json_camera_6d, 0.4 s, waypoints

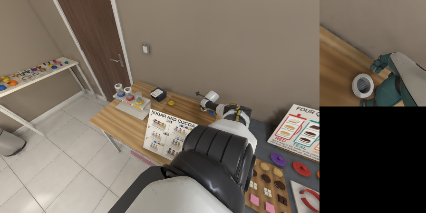R 405 -4 949, 0 68 73, 53 -62 58, 68, tips 15 5 124, 24 88 125, 6 89 125, -10 40 66, -21 39 59. Base. Head -49 47. Camera 757, 0 -68 -73
{"arm": {"position": [0.405, -0.004, 0.949], "rotation": [-0.848, -0.387, 0.361, 0.529, -0.622, 0.577], "gripper": 0.068, "thumb": [0.015, 0.005, 0.124], "index": [0.024, 0.088, 0.125], "middle": [0.006, 0.089, 0.125], "ring": [-0.010, 0.040, 0.066], "little": [-0.021, 0.039, 0.059]}, "base": [0.000, 0.000, 0.000], "head": [-0.854, 0.818]}

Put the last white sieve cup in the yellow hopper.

{"arm": {"position": [0.405, 0.010, 0.969], "rotation": [-0.849, -0.387, 0.360, 0.529, -0.622, 0.577], "gripper": 0.068, "thumb": [0.015, 0.005, 0.124], "index": [0.024, 0.088, 0.125], "middle": [0.006, 0.089, 0.125], "ring": [-0.010, 0.041, 0.065], "little": [-0.022, 0.039, 0.059]}, "base": [0.000, 0.000, 0.000], "head": [-0.854, 0.817]}
